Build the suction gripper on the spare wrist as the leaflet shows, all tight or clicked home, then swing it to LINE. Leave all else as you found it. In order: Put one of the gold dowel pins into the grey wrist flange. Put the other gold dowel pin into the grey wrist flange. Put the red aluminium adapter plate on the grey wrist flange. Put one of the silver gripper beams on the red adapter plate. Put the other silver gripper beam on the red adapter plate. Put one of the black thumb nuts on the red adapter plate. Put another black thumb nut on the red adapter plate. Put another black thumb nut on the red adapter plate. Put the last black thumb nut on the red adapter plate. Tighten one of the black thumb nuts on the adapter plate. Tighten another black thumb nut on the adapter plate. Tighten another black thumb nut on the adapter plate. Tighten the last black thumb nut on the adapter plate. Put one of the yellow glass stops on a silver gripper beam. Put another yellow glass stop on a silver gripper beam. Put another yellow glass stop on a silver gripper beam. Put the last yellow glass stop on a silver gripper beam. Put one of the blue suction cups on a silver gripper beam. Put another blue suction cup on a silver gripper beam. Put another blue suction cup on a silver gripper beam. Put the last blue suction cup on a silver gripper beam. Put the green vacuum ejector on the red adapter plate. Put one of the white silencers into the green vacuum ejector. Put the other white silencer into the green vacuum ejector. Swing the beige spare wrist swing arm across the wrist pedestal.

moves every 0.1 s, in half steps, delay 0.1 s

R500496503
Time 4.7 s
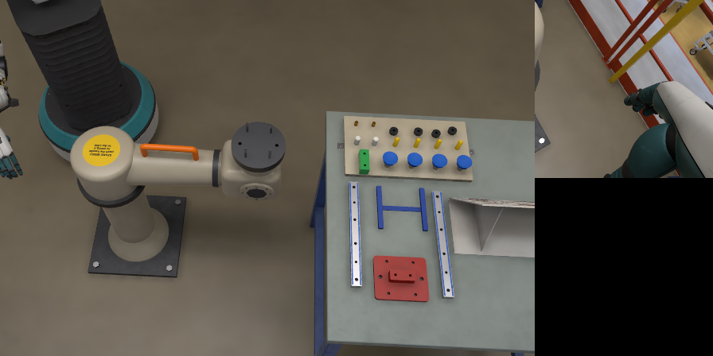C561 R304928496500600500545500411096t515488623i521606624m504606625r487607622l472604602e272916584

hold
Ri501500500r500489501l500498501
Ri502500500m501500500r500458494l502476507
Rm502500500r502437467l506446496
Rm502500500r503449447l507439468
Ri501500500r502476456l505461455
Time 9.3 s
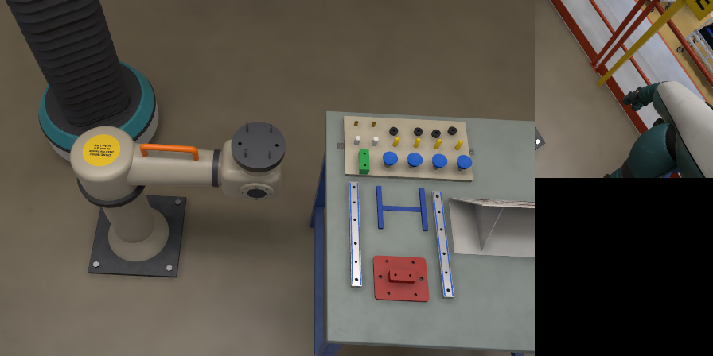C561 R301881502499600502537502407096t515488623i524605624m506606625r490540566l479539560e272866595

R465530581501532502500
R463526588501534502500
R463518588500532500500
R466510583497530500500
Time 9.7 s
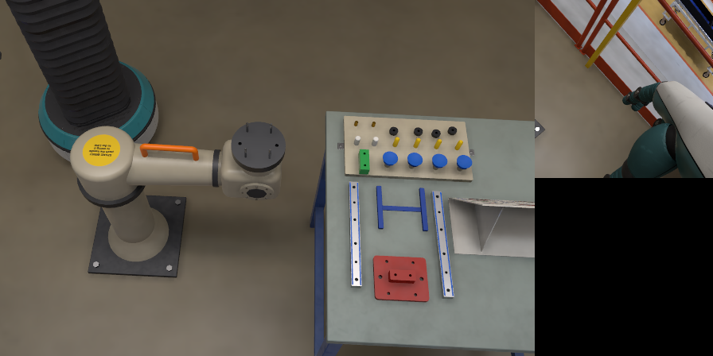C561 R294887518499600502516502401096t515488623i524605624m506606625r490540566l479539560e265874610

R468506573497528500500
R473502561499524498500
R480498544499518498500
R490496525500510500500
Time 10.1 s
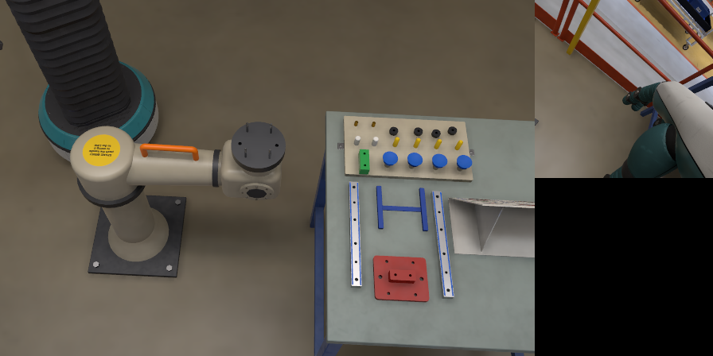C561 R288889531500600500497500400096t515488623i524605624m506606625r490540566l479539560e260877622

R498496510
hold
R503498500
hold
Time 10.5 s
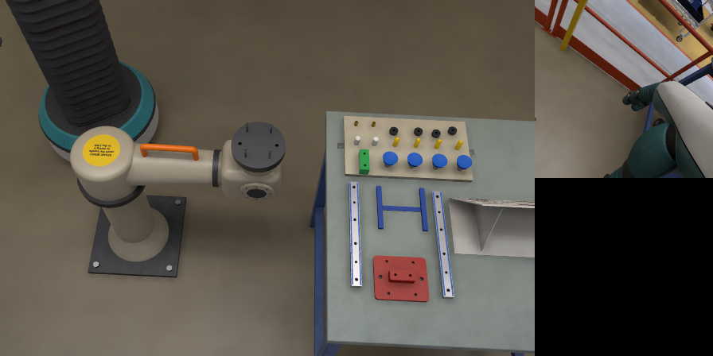C561 R287889533500600500494500400096t515488623i524605624m506606625r490540566l479539560e260878623

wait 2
R503496503
R503494503
R504494502
hold
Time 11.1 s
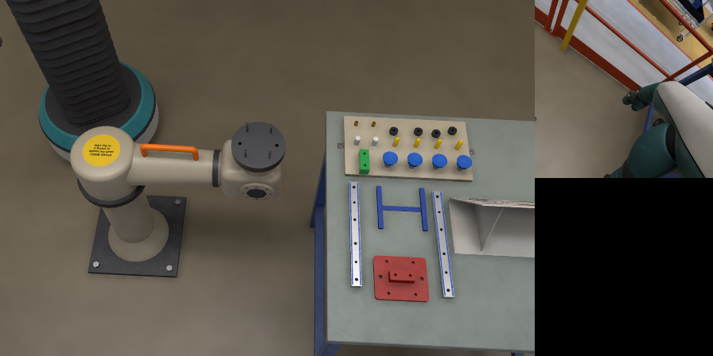C561 R287889534500600500495500400096t515488623i524605624m506606625r490540566l479539560e260878623

hold
Rt500501500i500499500m500499500
R501500502t500512501i500485501m500488500
Ri500485501
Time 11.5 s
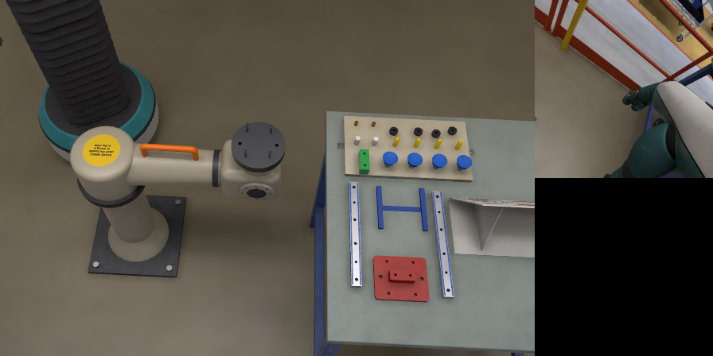C561 R287888533500600500495500400096t515489623i524604625m506606625r490540566l479539560e261878623

R501500502t500514501i500487500m500488500
Rt500511500i500489500m500488500
Rt500512500i500488500m500488500
Rt500513500i500488500m500488500
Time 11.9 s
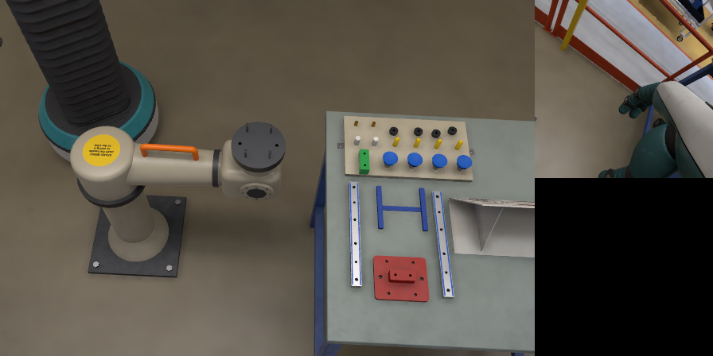C561 R287889533500600500495500400066t515506624i524585625m506588625r490540566l479539560e261878623

Rt500512500i500488500m500488500
Rt500510500i500488500m500488500
Rt500509500i500495500m500488500
Rt500508500i500496500m500495500
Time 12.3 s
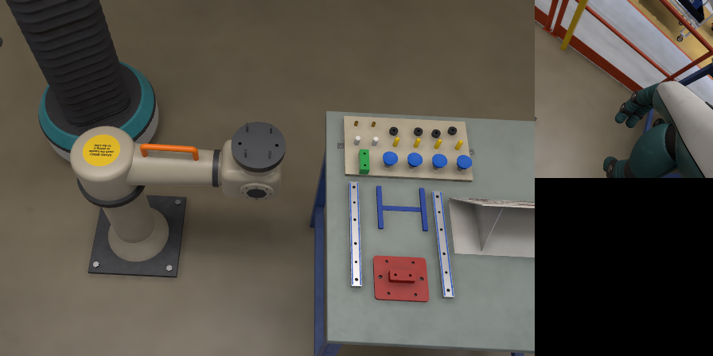C561 R287889533500600500495500400037t515519624i524570626m506573625r490540566l479539560e261878623

Rt500503500m500496500
Ri500499500m500499500
Rt500504499i500497499m500496499r500500499l500500499 B501502500
Rt500501500i500499500m500499500r500501500 B502505500
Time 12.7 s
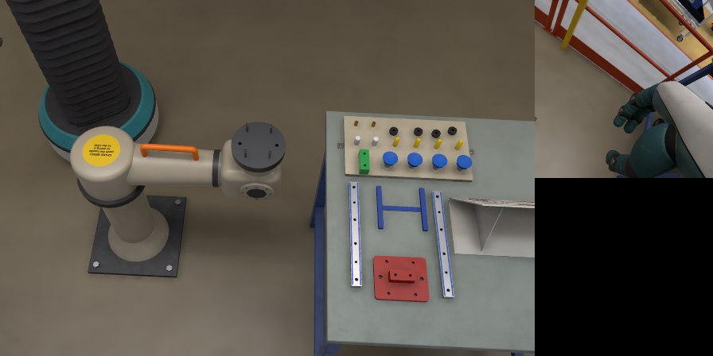C561 R287889533500600500495500400029t515524624i524568625m506568625r490540566l479539560e261878623

Rt500505499i500497499m500498499r500500499 B504509500
Rt500500501i500501500m500501500r500500501 B506512499
Rl500500501 B508516499
B510519500
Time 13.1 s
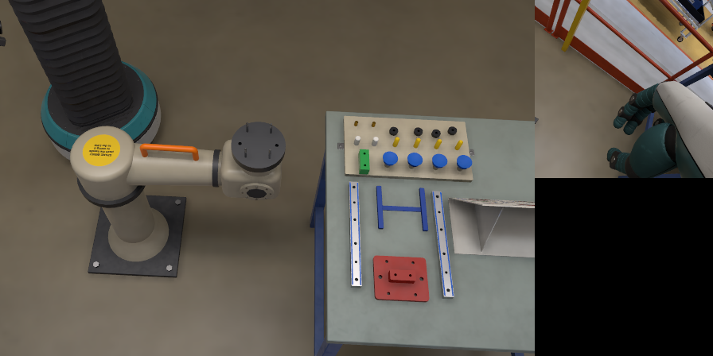C561 R291889534500600500494500400024t515527624i524566625m506567625r490540566l479539559e267878623

Rt500499500 B512523500
Rr500500499 B513526499
B515529499
B516532499
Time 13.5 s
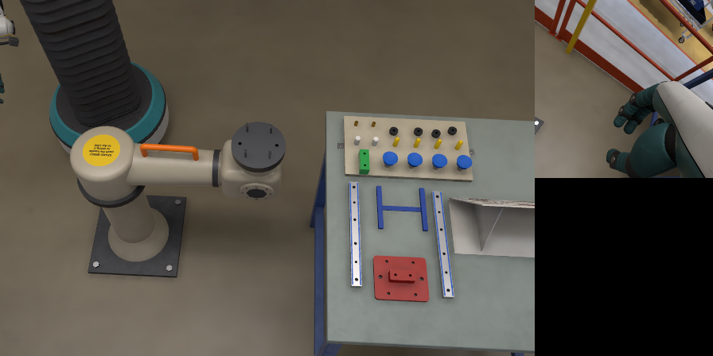C561 R303889534500600500494500400026t515526625i524567625m506567625r490540566l479539560e279878623

B518536499
R504498502 B519539498
B521542498
B523545499
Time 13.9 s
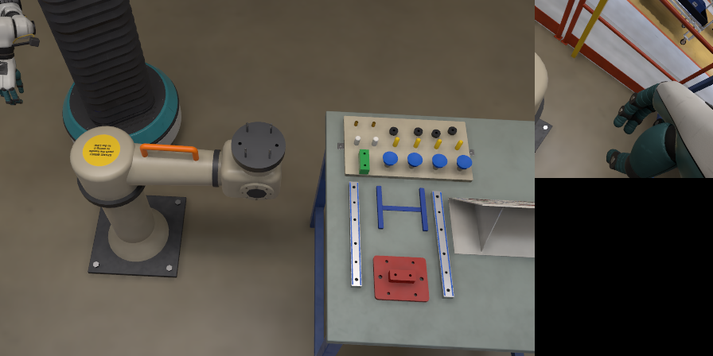C561 R320889534500600500494500400026t515526625i524567625m506567625r490540566l479539560e297878624

B524547499
B525550498
B526552498
B528555498
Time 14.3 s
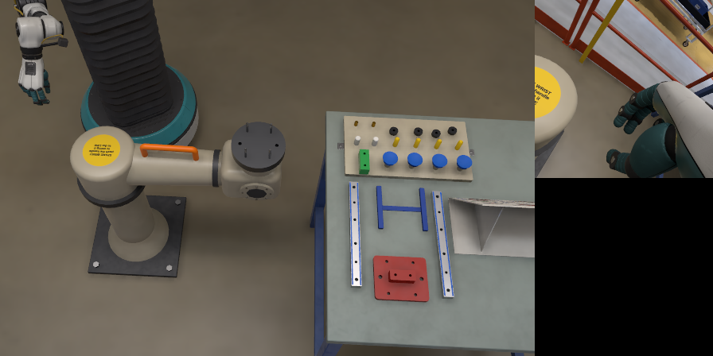C561 R342889534500600500493500400026t515526625i524567625m506567625r490540566l479539560e321878624

B528556498
B529558498
B530560498
B531561498
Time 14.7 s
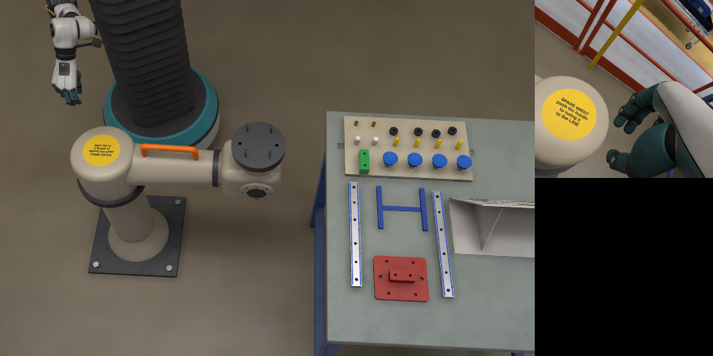C561 R370889534500600500493500400026t515526625i524567625m506567625r490540566l479539560e349878624

B532563498
B532565498
B533566498
B533566498
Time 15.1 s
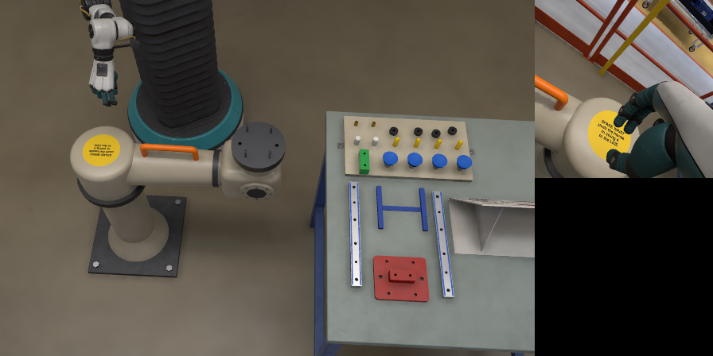C561 R400889534500600500492500400026t515526625i524567625m506567625r490540566l479539560e380878624

B534568498
B534568498
B535569498
B535569498
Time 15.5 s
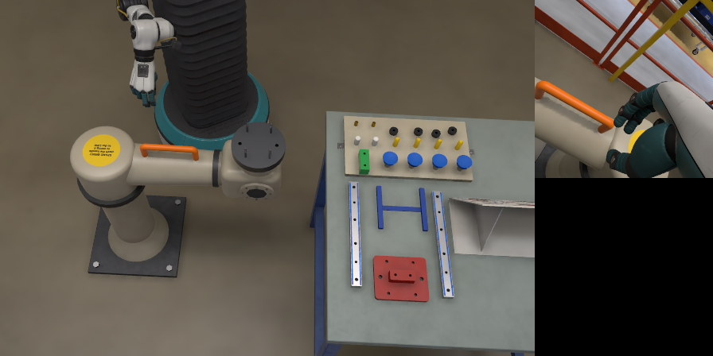C561 R431889534500600500492500400026t515526625i524567625m506567625r490540566l479539560e412878624

B534568498
B534568497
B534567497
B533566498
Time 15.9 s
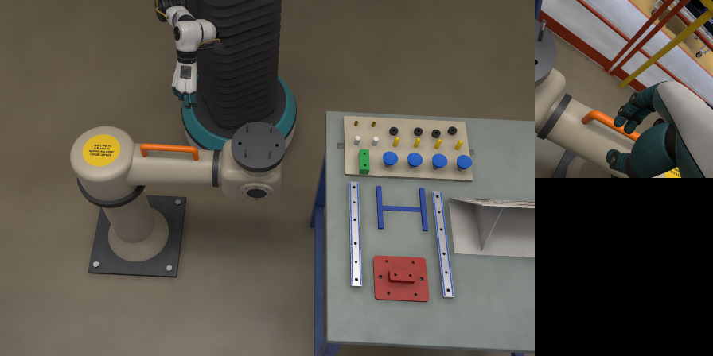C561 R464889533500600500491500400026t515526625i524567625m506567625r490540566l479539560e445878623

B533566498
B533566498
B533565498
B532563498
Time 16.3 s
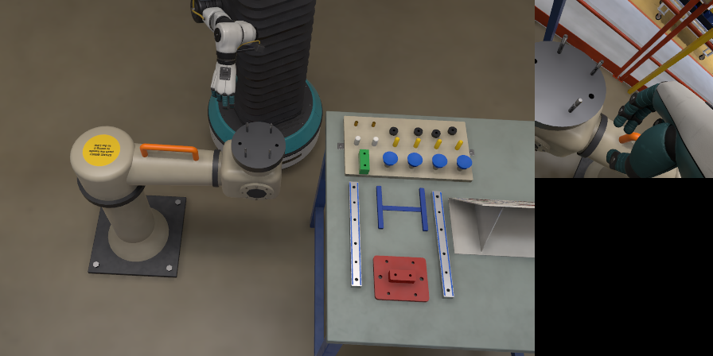C561 R495889532500600500490500400026t515526625i524567625m506567625r490540566l479539560e477878623

B531561498
B530559498
B529558498
B527555498
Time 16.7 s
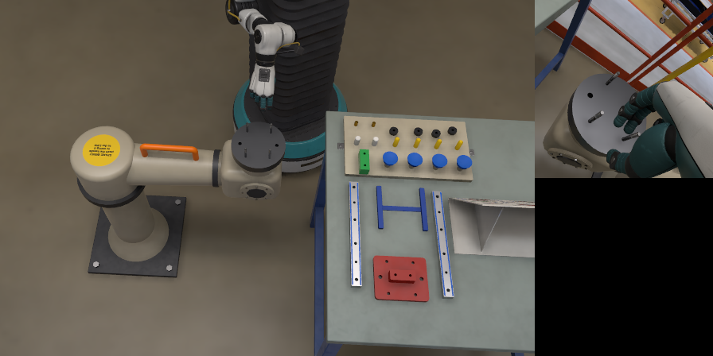C561 R524889531500600500490500401026t515526625i524567625m506567625r490540566l479539560e505878622

B527554498
B526551499
B525549499
B523547498
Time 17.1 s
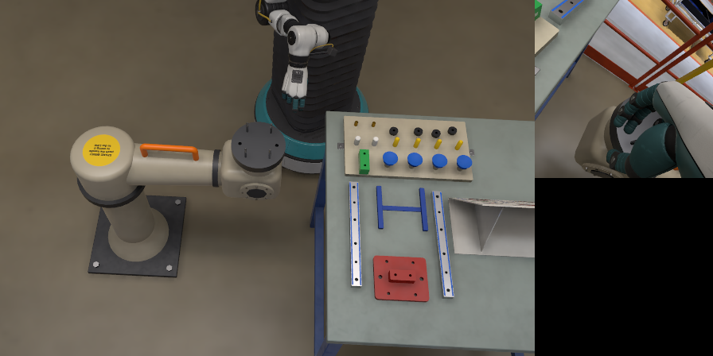C561 R549889530500600500489500401026t515526625i524567625m506567625r490540566l479539560e530878621

B522544498
B520541499
B519537499
B517534499
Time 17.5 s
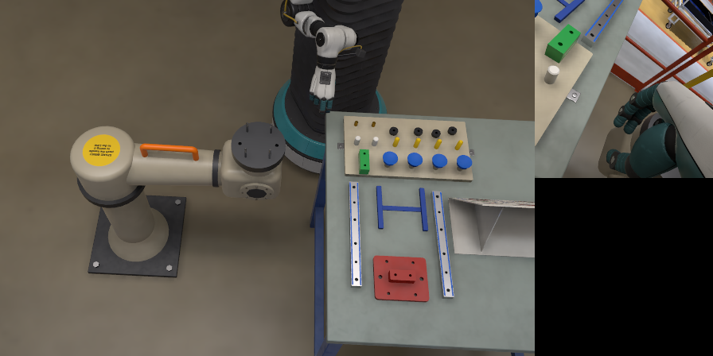C561 R570889529500600500489500401026t515526625i524567625m506567625r490540566l479539560e550878620

B516532499
B514528499
B513525499
B511522499
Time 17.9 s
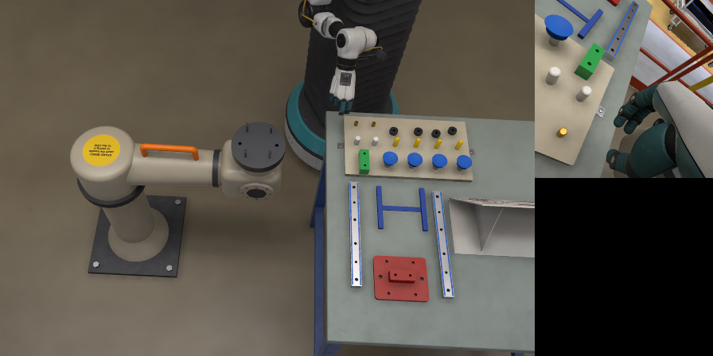C561 R584889528500600500488500401026t515526625i524567625m506567625r490540566l479539560e564878619

B509518499
B507514500
B505511500
B504508500
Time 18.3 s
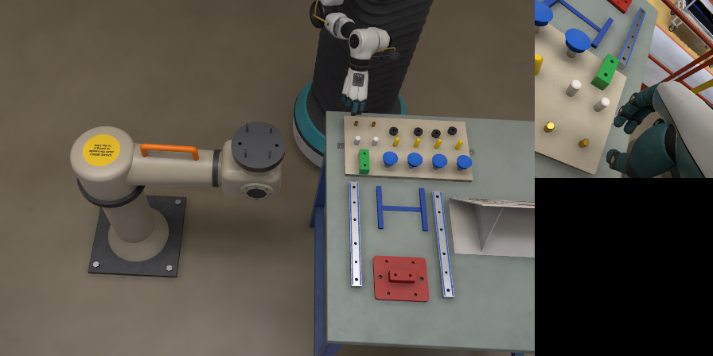C561 R592889528500600500488500401026t515526625i524567625m506567625r490540566l479539560e571878619

hold
hold
hold
R502514506500476500500
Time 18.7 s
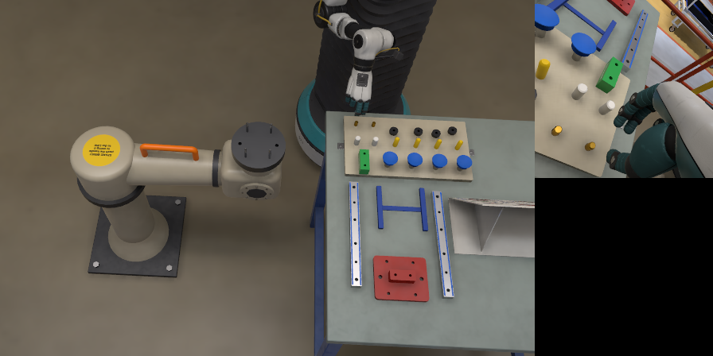C561 R593889528500600500488500401026t515526625i524567625m506567625r490540566l479539560e572878619

R507532508500450500500
R508544509500436500500
R507542508499438498500
R505532506499452498500
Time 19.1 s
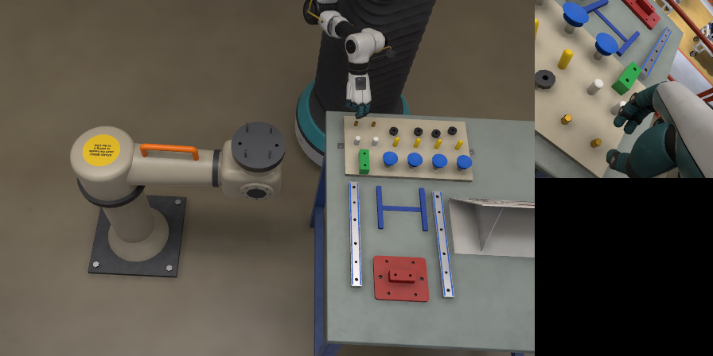C561 R594896529499600500520501402026t515526625i524567625m506567625r490540566l479539560e558874622

R505520503499470498500
R505508503499484498500
hold
hold
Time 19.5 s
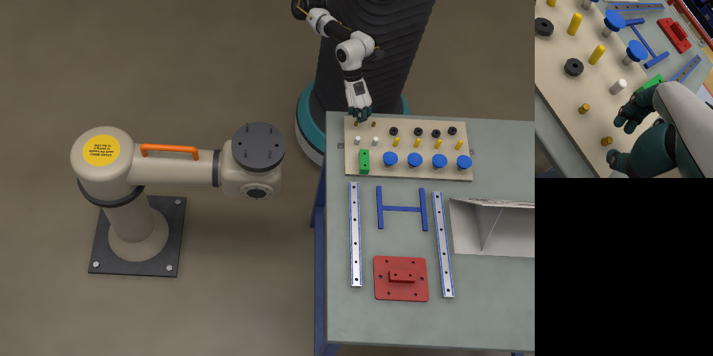C561 R594900530500600500539500408026t515526625i524567625m506567625r490540566l479539560e553872622

hold
R502520490
R500542482501500502500
R501550483
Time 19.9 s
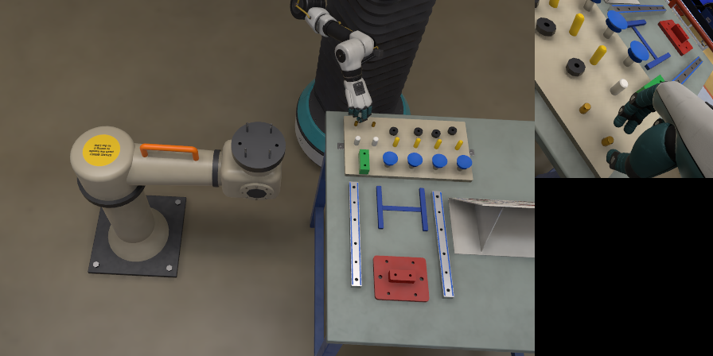C561 R594902529500600500539500408026t515526625i524567625m506567625r490540566l479539560e555873622

R502540493t500506499i500496500m500496500
R502526499
R501514502t500506500m500496500
Ri500496500m500496500
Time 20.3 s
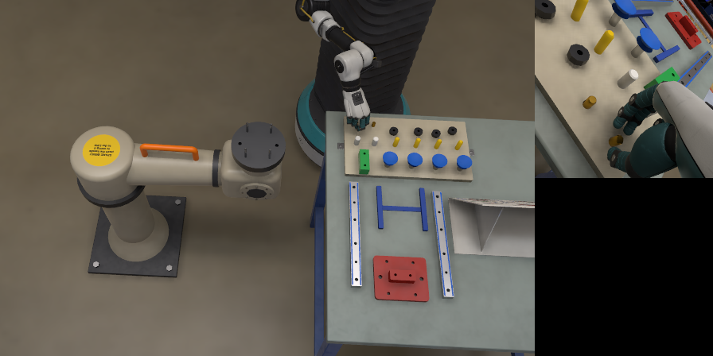C561 R594910527500600500539500408018t515531624i524564625m506564625r490540566l479539560e558874623

Rt500503500m500496500
Rt500504500i500496500m500496500
Rt500505500i500496500m500496500
Ri500496500m500496500
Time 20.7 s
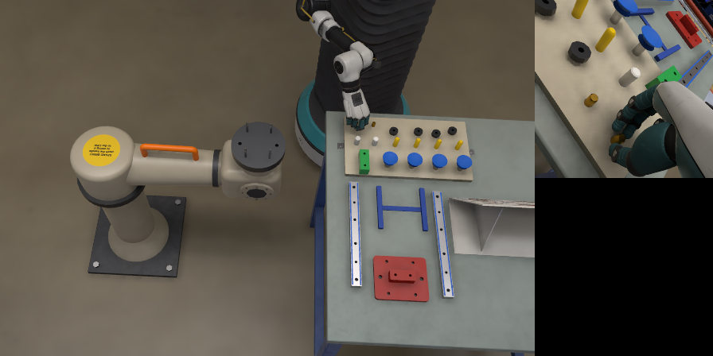C561 R594910527500600500539500408010t515535624i524560625m506559625r490540566l479539560e558874623

Rt500505500i500496500m500496500
R501498502t500499500i500496500m500498500
Rt500502499i500499500
Rt500507498i499499499m500498499l500500499
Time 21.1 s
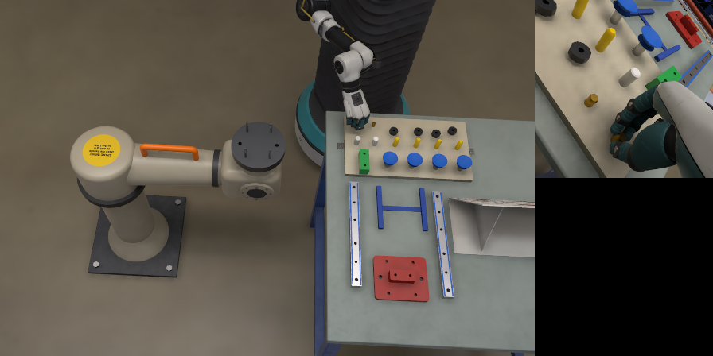C561 R594910527500600500539500408006t515535625i524556625m506557626r490540566l479539560e558874623

Rt501512496i499498499m500496498r500500497l501500497
R503494500t501514495i499496498m500495497
R503478500t501512496i499495498r500500497
R500460500i499494498m500494497r500500497l501500497
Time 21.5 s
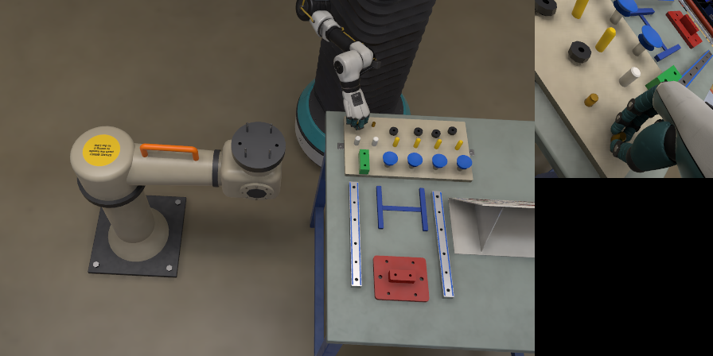C561 R594910527500600500539500408003t516539624i524557625m506557625r490540563l479539557e558874623

R489452496500504500500t500510497
R474456491500512500500r500500497
R449470484499522498500r500500497l500500498
R424482476499532498500
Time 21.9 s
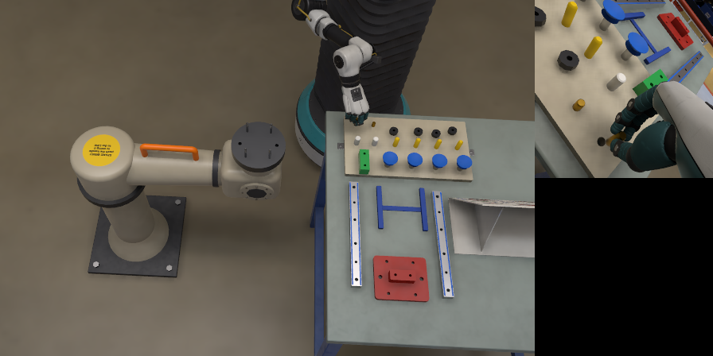C561 R591902526500600500534500406003t515538624i524557625m506556625r490540560l479539555e550870620

R399490469500540500500
R387494466498546501500r500501498l500501498
R381496464498550501500
R381498464497550500500
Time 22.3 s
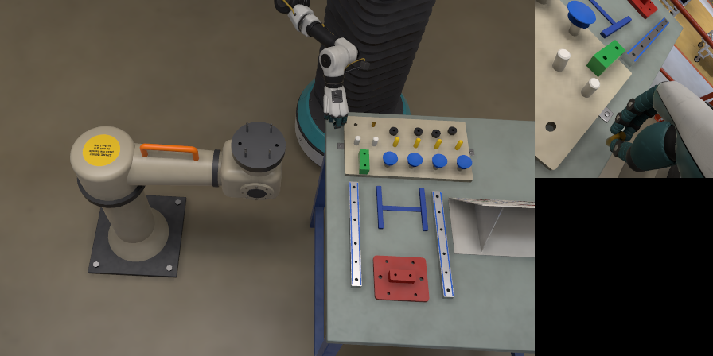C561 R570901519500600499506499400003t515538624i524557625m506556625r491540558l479540552e533858617

R382496462497550500500r499501499l500501499
R382498462497548503500
R385498463497548503500
R390500466498546501500r500502499l500501500
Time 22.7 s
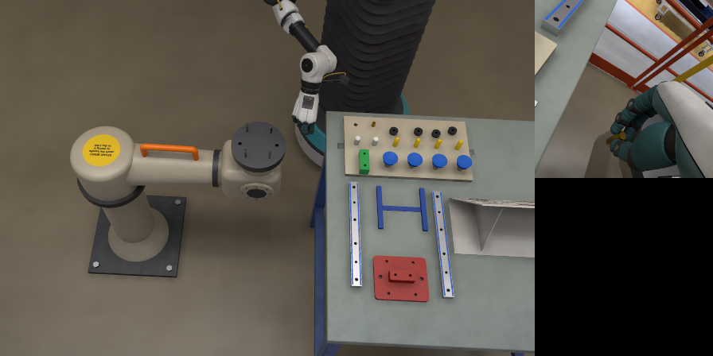C561 R546901512500600498473498404003t515538624i524557625m506556625r490541556l478541551e526849613

R406508471498540501500
R421516476500534503500
R454520487500520503500
R483516496
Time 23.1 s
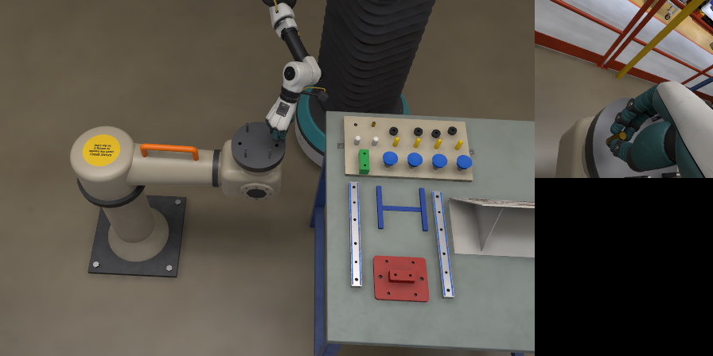C561 R527903506499600498449498414003t515538624i524557625m506556625r490543556l478542551e529850609

hold
R504500502498500501500
hold
hold
